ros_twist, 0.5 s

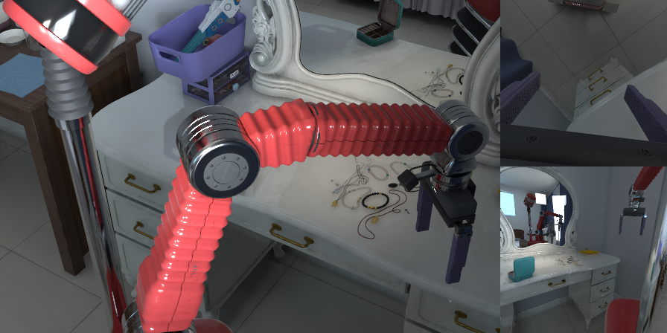R 546 42 1071, 0 0 -100, 0 100 0, 128. Camera 43 -837 2037, 14 77 -62, 98 -20 -4

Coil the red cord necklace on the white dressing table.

twist: {linear: {x: 0.009, y: 0.084, z: -0.038}, angular: {x: 0.00, y: 0.00, z: 0.09}}
gripper: {position: 0.088}
